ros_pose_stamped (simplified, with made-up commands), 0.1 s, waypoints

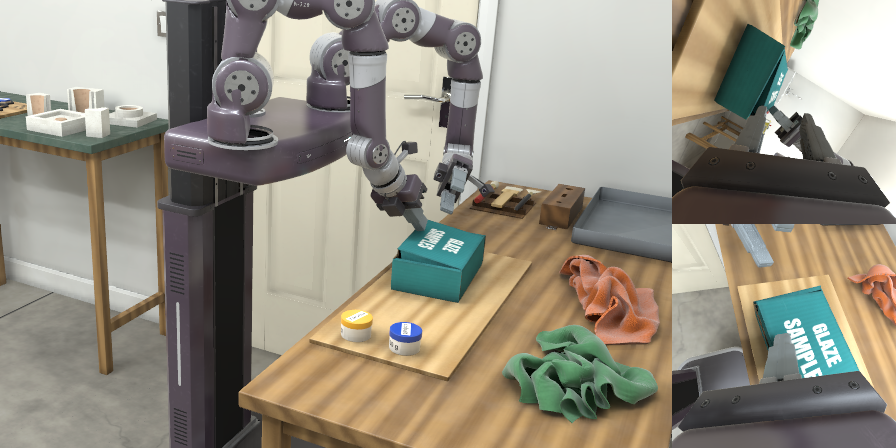R 332 55 112, 30 58 -75, 95 -12 29, 0. L 350 200 129, 28 -94 -18, 35 -7 93, 48. Base. Camera 854 -1417 660, -41 85 -34, 89 45 4
right_pose: {position: {x: 0.3324, y: 0.0549, z: 0.1120}, orientation: {x: -0.671, y: -0.653, z: -0.333, w: 0.111}}
right_gripper: {position: 0.0000}
left_pose: {position: {x: 0.3503, y: 0.2003, z: 0.1290}, orientation: {x: 0.732, y: 0.229, z: -0.012, w: 0.641}}
left_gripper: {position: 0.0479}
base: {forward: 0.0000, left: 0.0000, turn_left: 0.000}

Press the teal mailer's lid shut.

right_pose: {position: {x: 0.3269, y: 0.0550, z: 0.0831}, orientation: {x: -0.672, y: -0.653, z: -0.332, w: 0.111}}
left_pose: {position: {x: 0.3397, y: 0.2420, z: 0.1881}, orientation: {x: 0.732, y: 0.227, z: -0.014, w: 0.642}}
left_gripper: {position: 0.0701}
base: {forward: 0.0005, left: 0.0004, turn_left: 0.000}
